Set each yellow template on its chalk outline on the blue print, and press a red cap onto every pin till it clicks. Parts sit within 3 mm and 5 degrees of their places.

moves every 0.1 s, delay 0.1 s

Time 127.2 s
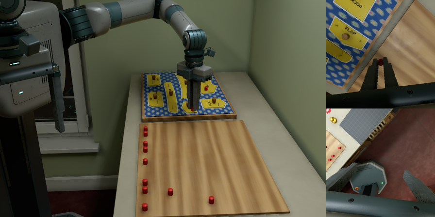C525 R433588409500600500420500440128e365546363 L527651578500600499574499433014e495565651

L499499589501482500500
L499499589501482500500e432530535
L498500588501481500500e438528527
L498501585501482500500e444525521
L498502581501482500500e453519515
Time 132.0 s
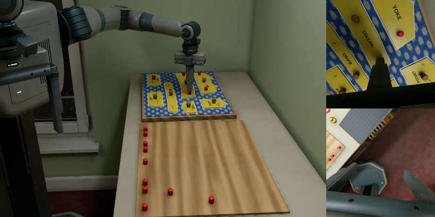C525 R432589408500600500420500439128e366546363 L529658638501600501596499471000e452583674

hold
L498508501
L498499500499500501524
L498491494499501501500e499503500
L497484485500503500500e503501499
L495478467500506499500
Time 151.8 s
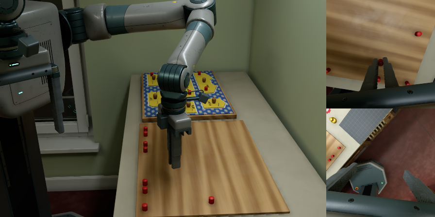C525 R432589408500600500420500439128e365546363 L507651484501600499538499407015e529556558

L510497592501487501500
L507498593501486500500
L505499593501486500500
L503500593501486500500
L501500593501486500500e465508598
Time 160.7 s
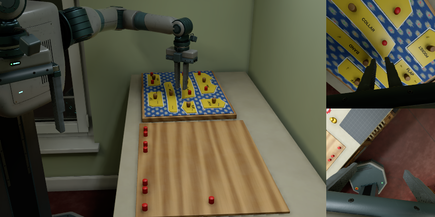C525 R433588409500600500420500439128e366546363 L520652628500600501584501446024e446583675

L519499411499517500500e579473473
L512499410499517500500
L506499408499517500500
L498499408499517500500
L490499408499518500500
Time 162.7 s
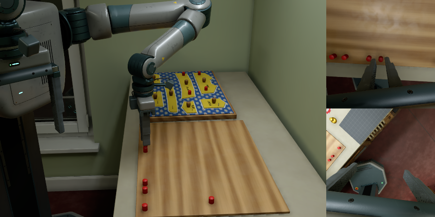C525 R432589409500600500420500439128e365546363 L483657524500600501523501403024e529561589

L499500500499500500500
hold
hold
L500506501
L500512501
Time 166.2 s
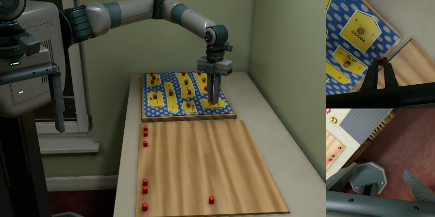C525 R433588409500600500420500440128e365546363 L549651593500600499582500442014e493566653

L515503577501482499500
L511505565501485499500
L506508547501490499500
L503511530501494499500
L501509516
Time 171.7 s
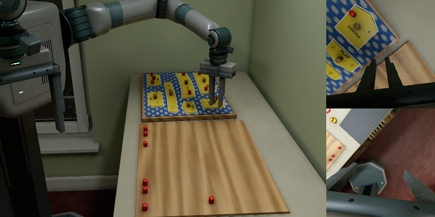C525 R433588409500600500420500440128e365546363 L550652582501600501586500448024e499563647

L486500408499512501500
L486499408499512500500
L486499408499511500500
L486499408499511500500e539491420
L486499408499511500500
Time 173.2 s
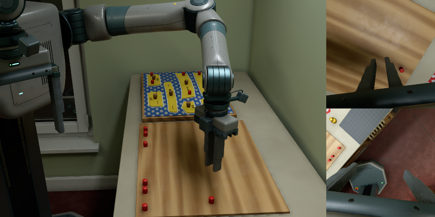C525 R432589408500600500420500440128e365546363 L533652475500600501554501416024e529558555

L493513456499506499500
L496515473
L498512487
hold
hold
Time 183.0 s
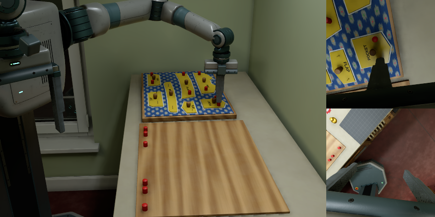C525 R432588409500600500420500439128e365546363 L556657606500600500600500496000e491568655

L499517500
hold
hold
hold
hold
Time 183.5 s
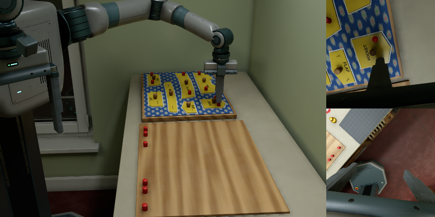C525 R432589408500600500420500439128e366546363 L556658606500600501600500496000e491567654

L499507501
L498498500499500500524
L496490494499501500500
L493484485499502500500
L485480469499505500500
L477482453499508500500
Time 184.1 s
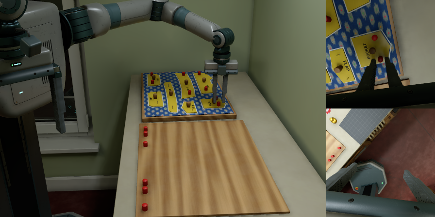C525 R433589409500600500420500440128e365546363 L556656604500600500600500495024e491568655

L471488436500512500500
L467493424500514500500e528488475
L464497417500516500500e536486466
L462498415499516500500e539483460
L460499414499517500500e542485454
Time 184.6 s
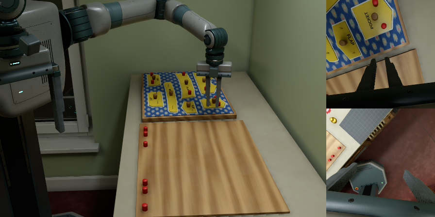C525 R433588409500600500420500440128e365546363 L546652581500600501598500481024e498565648

L460498414499517501500e545486444
L460499414499517501500e546487437
L460499414499517501500e545488431
L461499413499517500500e543489424
L460499413499517500500e540492417
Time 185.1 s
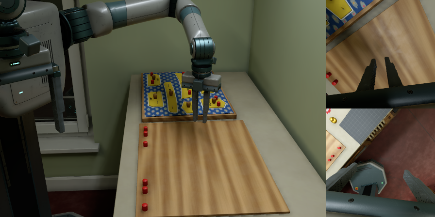C525 R433588409500600500420500439128e365546363 L530652548500600501591500459024e514559627

L460499413499517500500e536493412
L460499413499517501500e530495408
L460500413499517501500e524497405
L461500414499517501500e517500404
L461499414499516500500e510501402
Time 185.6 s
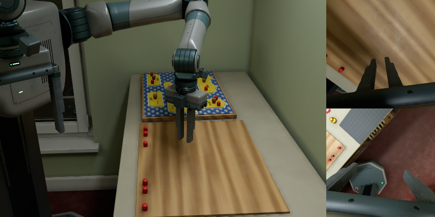C525 R432589409500600500420500439128e365546363 L515652514500600500579500439024e528556593

L461499414499517500500e503502402
L461499414499517500500e497503404
L461500414499517500500e491505407
L462501416499516500500e485507410
L463503419499516500500
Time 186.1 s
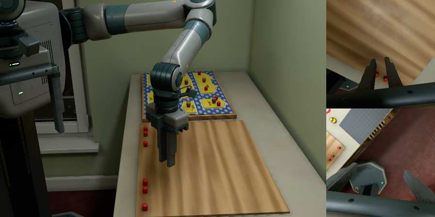C525 R432588408500600500420500440128e365546363 L499652480500600501563501423024e528556555

L467506428499514500500
L472509440499511500500
L480513458499507500500
L488515474
L494512487499502500500
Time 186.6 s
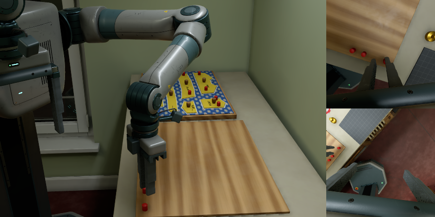C525 R432589408500600500420500440128e365546363 L487654453500600501549501413024e520560526

hold
hold
hold
hold
hold
hold
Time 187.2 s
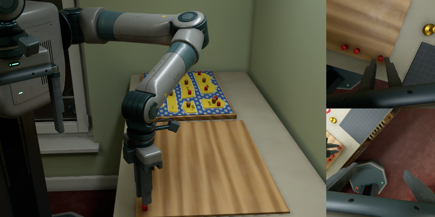C525 R432589408500600500420500440128e365546363 L485658450500600500547500412024e519563523

L500500502
L500500503
hold
hold
L500499502
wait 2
L500505501
L500512501
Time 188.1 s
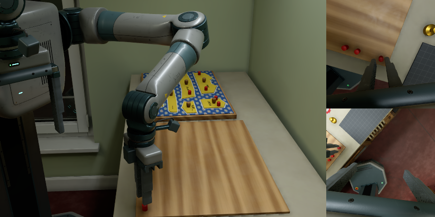C525 R432589408500600500420500439128e365546363 L485658450500600500547500412024e519563523

L500516501499501499500e499509497
L500516501e499510497
L500512501e499505498
L500509501500500500500
hold
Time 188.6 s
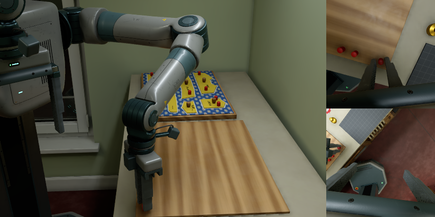C525 R432589408500600500420500439128e365546363 L485664450500600500547499412024e519566523

L500501501500500500476
L500500501
hold
hold
L499498501
L499490501
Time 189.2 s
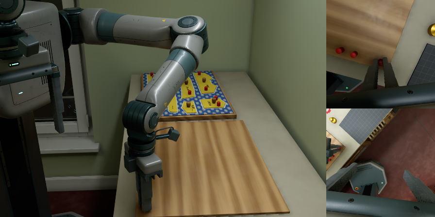C525 R432589408500600500420500440128e365546363 L486664450500600500547500412014e519566522

L500481502
L503471509500499500500
L507466519500498500500
L514468539500496500500
L521474557500495500500e520479558
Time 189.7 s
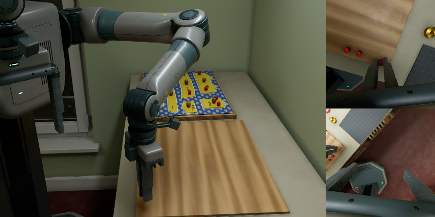C525 R432589408500600500420500439128e365546363 L487656453501600500548499412014e520562525

L526482574500493500500e521484571
L528489583500491501500e520488583
L527495589501490501500e516492589
L525498591501489501500e510495591
L523499592501489500500e504498593
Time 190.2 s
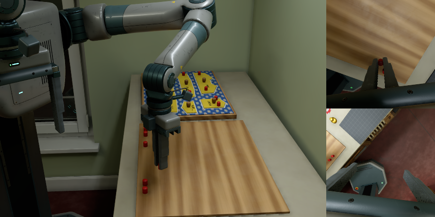C525 R432589409500600500420500439128e365546363 L498650482500600499557499418014e528555553

L521499593501488500500e497500595
L519499593501488500500e491502600
L518500594501488500500e483504601
L516500594501489500500e475506602
L514500595501489500500e465508603
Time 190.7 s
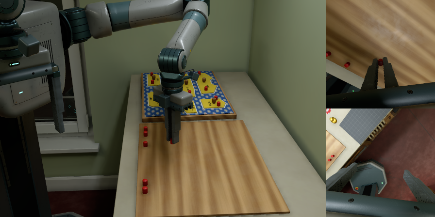C525 R432588409500600500420500440128e365546363 L507650517500600499569499428014e528555591

L511499594501488500500e457510600
L509499594501488500500e447515600
L507499594501488500500e439518594
L505500595501489500500
L504500595501489500500
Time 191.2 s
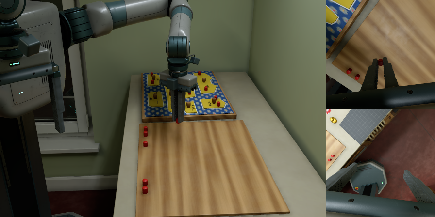C525 R433588409500600500420500440128e365546363 L512650554500600499579499439014e511560633

L502500595501489500500
L500500595501488500500
L498499595501488500500e408536556
L496499595501488500500e408538545
L494499595501489500500e409536536
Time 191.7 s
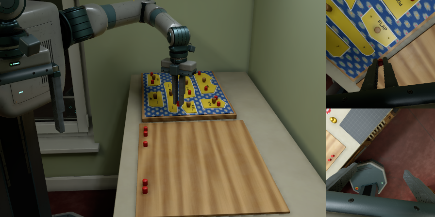C525 R433589409500600500420500440128e365546363 L514650590500600499588499452014e478572664

L492499595501489500500e415530526
L490499595502489500500e421524519
L488499595502488500500e427519513
L487499595502488500500e434516508
L485500593501489500500e442513504
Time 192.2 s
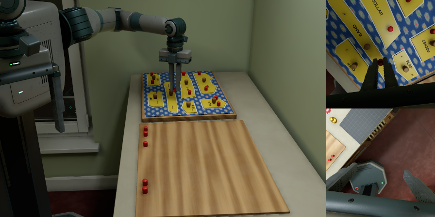C525 R433588409500600500420500440128e365546363 L511651627500600499594499466014e444584676

L484501589501490500500e450508502
L484502579501492500500e459504501
L486504566502493500500e470502500
L490507548
L494510532
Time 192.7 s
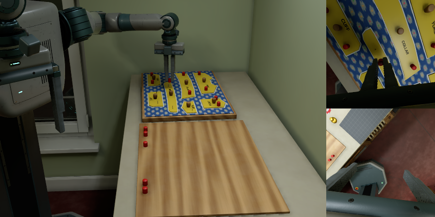C525 R433588409500600500420500440128e365546363 L506652658500600499597500478014e424588677

L497508517
L498505508
hold
hold
hold
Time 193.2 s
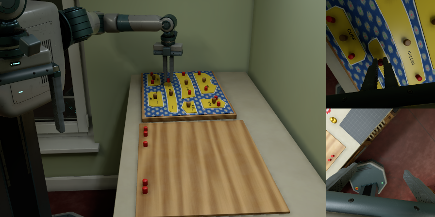C525 R433589409500600500420500439128e366546363 L505655664500600500598500479014e421588677

hold
hold
L499498499
hold
hold
L499499499
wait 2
L498502499
L498506499
L498509499
L498511500
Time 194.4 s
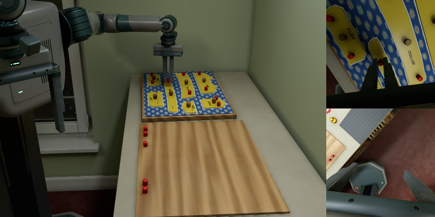C525 R433588409500600500420500440128e366546363 L505656664500600500598500479014e421588677

L499511500
L499510500
hold
L499503500500500500510
L498500499500500500508
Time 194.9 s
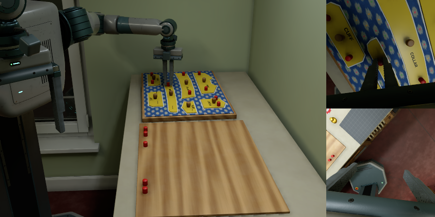C525 R433588409500600500420500439128e366546363 L505660664500600500598500479016e421589677

Le499505499
hold
L499498500
L499493500
L500488500
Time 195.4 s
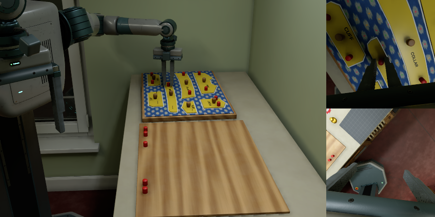C525 R433588409500600500420500440128e366546363 L505660664500600500598500479022e421590677

L500487499
hold
L499495500
hold
hold
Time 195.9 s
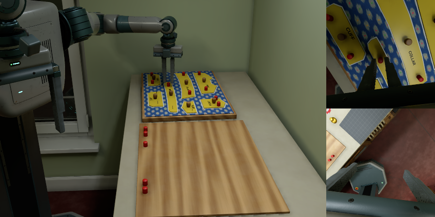C525 R433588409500600500420500440128e366546363 L505657663500600500598500479022e421589677

L499499500500500499478
hold
hold
hold
L499501500
L499505500
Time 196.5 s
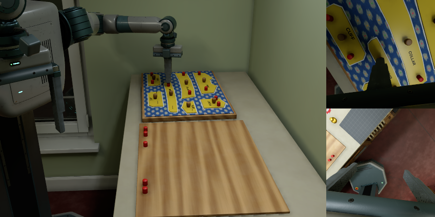C525 R433588409500600500420500439128e366546363 L505657664501600500598499479000e421589677

L498509500
L499511500
L498514500
L499517500499500501500
L499517500
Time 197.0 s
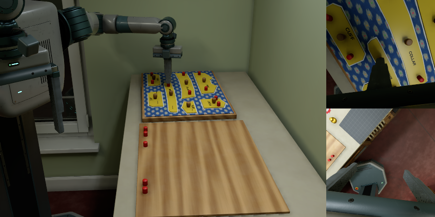C525 R432589408500600500420500439128e366546363 L505658663501600501598499479000e421589677

hold
hold
hold
L498509500
L498500500499500501524e497502500
L499492495e500501500
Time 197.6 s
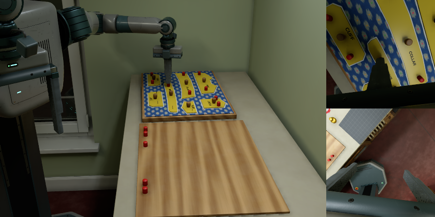C525 R432589408500600500420500439128e366546363 L505658663501600501598499479000e421589677

L501485487499501500500
L505480472499504499500
L507482455500507500500
L509488437500510500500e529495501
L511493424500512500500e539494500
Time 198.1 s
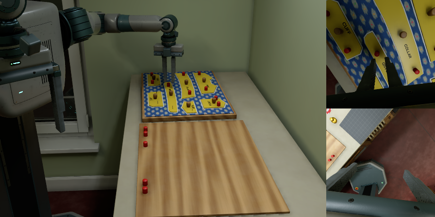C525 R433588409500600500420500440128e366546363 L506653657501600500597499476024e423588677

L510496416499514500500e546496498
L508497412499515500500e554492496
L506498410499516500500e562488493
L505499410499516500500e570481489
L503499409499516500500e577476484
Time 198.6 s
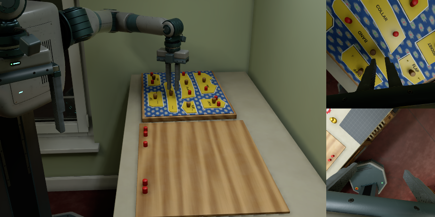C525 R433588409500600500420500439128e366546363 L510652625501600500591500459024e442585676

L501499409499516500500e583473477
L499499409499516500500
L497499409499516500500
L494499409499517500500
L492499409499517501500
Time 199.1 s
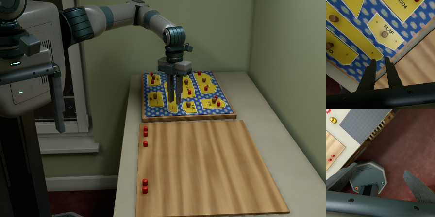C525 R433588409500600500420500439128e366546363 L510652590501600501580500440024e474574666

L490499409499517501500e591464425
L488499409498516501500e585466413
L487500409498516500500
L485500409498516500500
L483500409499516500500e560482395
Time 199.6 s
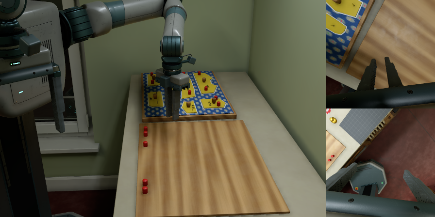C525 R433588409500600500420500439128e365546363 L506652555500600501565500424024e508560636

L481500409499516500500e550486392
L479499409499516500500e540490392
L477499410499516500500e530494394
L475499412499516500500e520496394
L474500413499516500500e512499398
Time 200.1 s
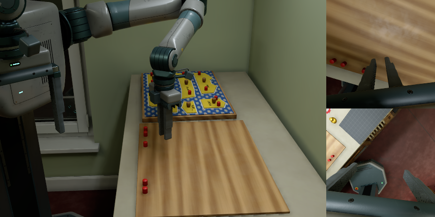C525 R433589409500600500420500439128e365546363 L499652521500600501547500412024e527554594

L473501416499516501500e504500403
L473503420498515501500
L475506430499512500500
L478510442499509500500
L484513460499506500500
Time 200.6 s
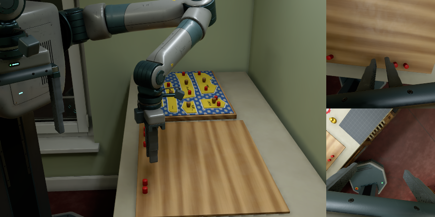C525 R432589408500600500420500440128e365546363 L489653488500600500528500404024e528554557

L489515476
L495511488
hold
hold
hold
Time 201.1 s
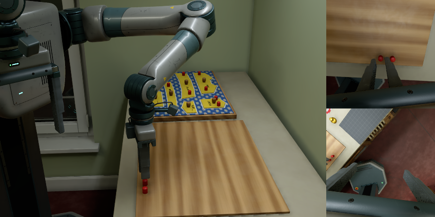C525 R432589408500600500420500439128e365546363 L484658478500600500523500403024e527559544

hold
hold
hold
L500500502
L500500503
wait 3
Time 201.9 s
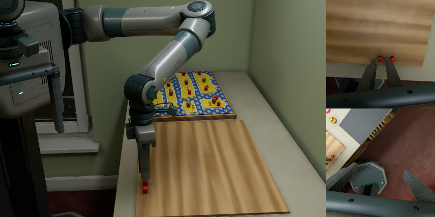C525 R432589408500600500420500440128e365546363 L484658478500600500523500403024e527559545

hold
L500506501
L500512501
L500516501500501500500
L500516501
L500513501e499506495
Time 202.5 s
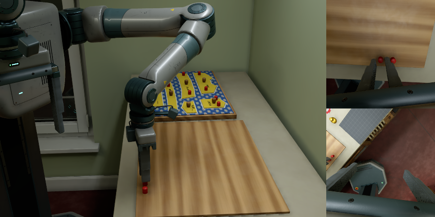C525 R432589408500600500420500440128e365546363 L484661478500600500523500403024e527561544

L500509501e499505496
hold
L499502502500500499476
hold
hold
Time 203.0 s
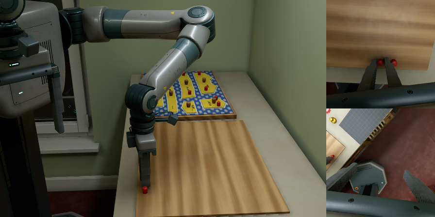C525 R432589408500600500420500439128e365546363 L485664478500600500522500402014e527563543

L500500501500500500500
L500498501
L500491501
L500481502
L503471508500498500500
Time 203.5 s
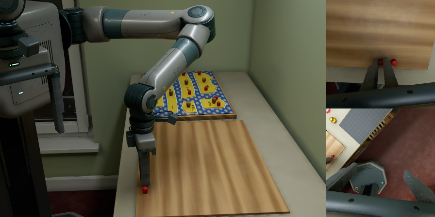C525 R432589408500600500420500440128e365546363 L485664478500600500522500402014e526563543

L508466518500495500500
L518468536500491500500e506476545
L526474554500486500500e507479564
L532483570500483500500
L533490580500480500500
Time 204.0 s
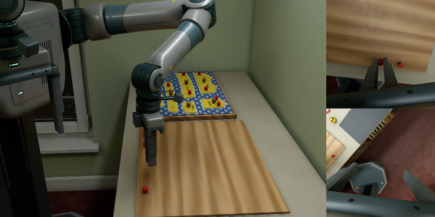C525 R432589408500600500420500439128e365546363 L491652489501600500532499405014e528555555

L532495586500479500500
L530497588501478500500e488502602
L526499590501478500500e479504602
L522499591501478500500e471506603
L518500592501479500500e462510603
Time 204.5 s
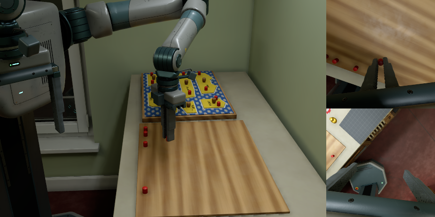C525 R432589409500600500420500440128e365546363 L504650522500600499557499418015e527554594

L515499593501479500500e452514604
L511500594501479500500e442518601
L508500594501478500500e432524598
L504500594501478500500e423528591
L500500593501478500500
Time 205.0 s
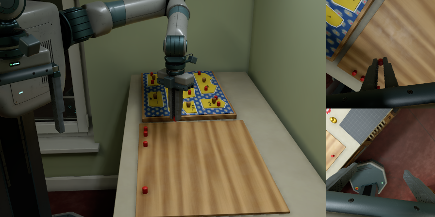C525 R433589409500600500420500439128e365546363 L510650558500600499579499438014e508560636

L496501591501478500500
L494501587501479500500
L492503578501481500500
L492506566501484500500e430531532
L493509548502488500500
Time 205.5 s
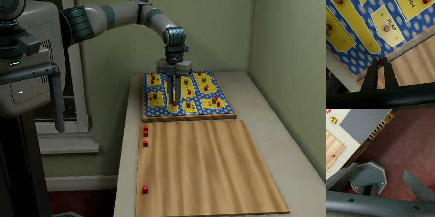C525 R432588409500600500420500440128e365546363 L509651591500600499593499462014e474574666

L495512531
L497509516
hold
L499501503
L499500501
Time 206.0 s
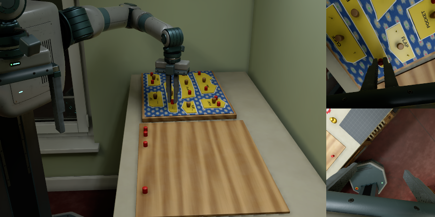C525 R433589409500600500420500440128e365546363 L508655601500600500595500470014e461579671

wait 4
L499499499
hold
hold
L499499499
hold
hold
L499502500
L499505499
